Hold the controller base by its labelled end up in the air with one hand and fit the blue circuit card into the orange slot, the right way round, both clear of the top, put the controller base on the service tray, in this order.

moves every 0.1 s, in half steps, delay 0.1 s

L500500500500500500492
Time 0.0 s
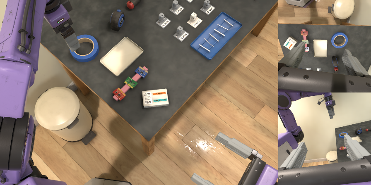C569 R524637269419507558559510580094e539617160 L438650354500600500439500580094e438595270

L504506500502490499500
L513514501503474497492
L520526500506456493500e500498489
L526532499507444492492e492496486
L529538500507436490500e483492486
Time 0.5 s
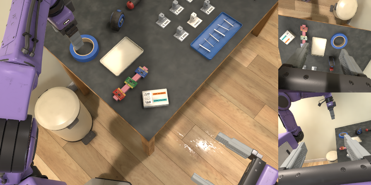C569 R525637269419507558559510580094e539617160 L441653354502600502426500567070e439596269

L531538501506430489492e487496486
L533540501507428486500e484492489
L533540501507428486494e490494487
L533540501504430485500e495496489
L533540501503430483500e497500493
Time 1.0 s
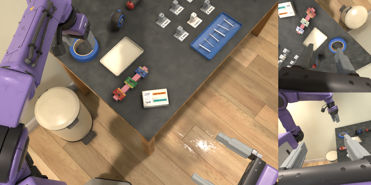C569 R525637269419507558559510580094e539617160 L448662354508599510402506518056e436594266

L533540501503430481500e493498494
L533540501503430481500e493498494
L533540501502430479500e492496497
L533540501501430478500e501500497
L533540501500430476500e500500500
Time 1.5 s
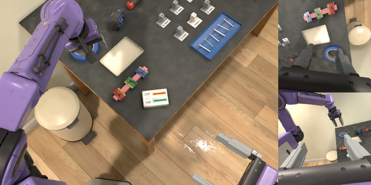C569 R525637269419507558559510580094e539617160 L455672354514597518409520464056e435594265

L533540501498430477500e506502499
L533540501497432475500e502500504
L533540501497432475500e510504502
L533540501497432473500e504504505
L533540501494434472500e507504506
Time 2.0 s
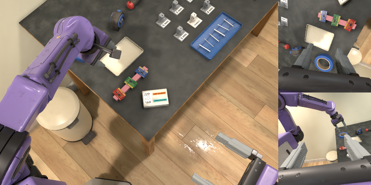C569 R524637269419507558559510580094e539617160 L463681354520594526447533422056e436594265

L533540501493434470500e506504508
L533540501493434470500e504500514
L533540501492434468500
L533538501492436468500
L530540500492436467500
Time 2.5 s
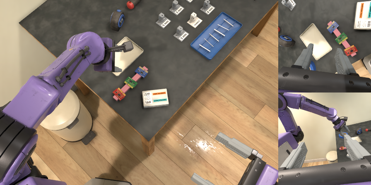C569 R525637269419507558559510580094e539617160 L471690354526591533502534406056e438595268

L533540501492436467500e519512509
L533538501491438465500e517510514
L532538499488440464500e510508522
L530536500488444464500
L526534499490448467500
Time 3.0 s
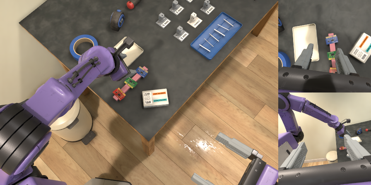C569 R525637269419507558559510580094e539617160 L478699354532586540554518418056e442597271

L522528501491456471500
L520522500492464477500e481496541
L513516501494476483500e492500526
L506508499497488493500e503502507
Le501500502
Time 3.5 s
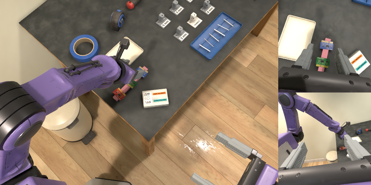C569 R524637269419507558559510580094e539617160 L483705355535582545578500438056e439597280

hold
L500498500
hold
hold
L503504501
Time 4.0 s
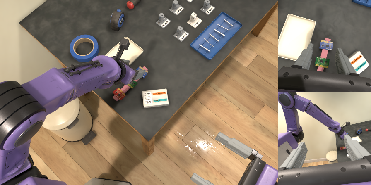C569 R524637269419507558559510580094e539617160 L483705354535582545579500438056e439597280

L515522509495500502500
L528544518490500507500
L535560524488500508500
L531562526493500508500
L525550522
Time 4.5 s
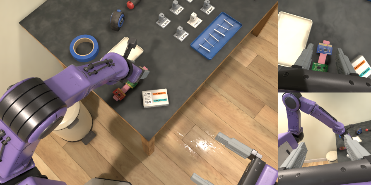C569 R525637269419507558559510580094e539617160 L488713358532586540579500438056e446602284

L514538518
L507520510
hold
hold
hold
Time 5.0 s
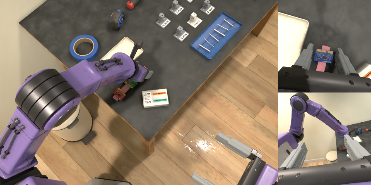C569 R524637269419507558559510580094e539617160 L490720360531586540579500438056e450607291

L500500500
L500500500500500500460
L500500500500500500460
L500500500500500500460
L500500500500500500490
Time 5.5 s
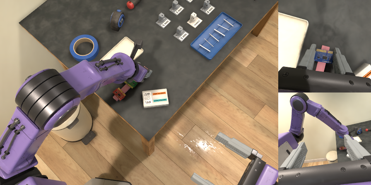C569 R525637269419507558559510580094e539617160 L491720360531586540579500438044e450607291

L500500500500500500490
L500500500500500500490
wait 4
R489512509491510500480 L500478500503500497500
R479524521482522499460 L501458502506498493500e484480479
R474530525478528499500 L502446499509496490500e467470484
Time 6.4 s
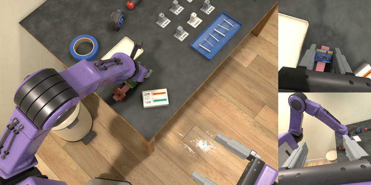C569 R524639270421509561561513578073e539617160 L491718361532586541579500438044e449607291

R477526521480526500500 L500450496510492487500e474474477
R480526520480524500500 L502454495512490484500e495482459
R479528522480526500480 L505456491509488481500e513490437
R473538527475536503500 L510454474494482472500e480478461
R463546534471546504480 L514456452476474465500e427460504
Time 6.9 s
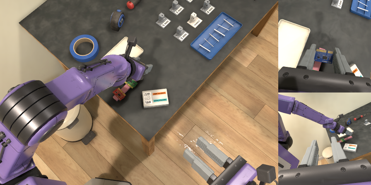C569 R518645276435519573576524561034e533610158 L491707359539578549583494444044e446602283

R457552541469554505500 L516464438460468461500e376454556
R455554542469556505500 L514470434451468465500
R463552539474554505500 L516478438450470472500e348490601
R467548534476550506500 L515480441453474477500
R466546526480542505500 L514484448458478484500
